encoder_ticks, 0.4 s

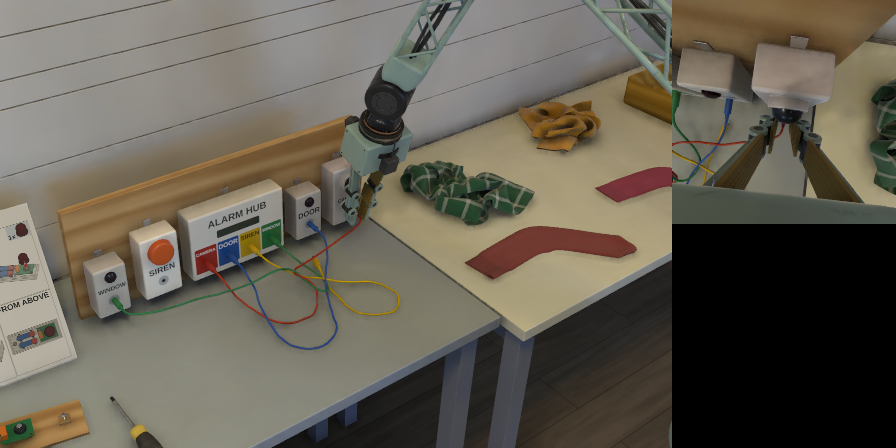R joints 74 50 102 -20 13 36, 254 -851 71, 0 -28 -96, -100 1 0, 23. Torso joints 203. Camera 1257 413 1127, -50 -66 -56, -80 59 1
2884,2622,3205,1819,2199,2461,23,203

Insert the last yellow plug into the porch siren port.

2882,2610,3216,1812,2199,2473,23,203
